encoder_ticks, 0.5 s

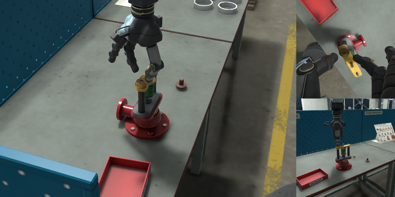R joints -55 57 -43 98 52 46 13, 686 299 246, 1 0 -100, 90 -44 1, 38, tips 0 -32 176, 30 105 171, 0 30 178, -30 105 171. Torso joints 752. Camera 277 1169 881, 32 -72 -61, -91 -42 1
1420,2697,1564,3167,2640,2570,2198,38,0,-32,176,30,105,171,0,30,178,-30,105,171,752

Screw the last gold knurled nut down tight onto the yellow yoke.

1532,2687,1580,3150,2606,2572,2005,42,0,-34,176,30,124,158,0,32,178,-30,125,157,752
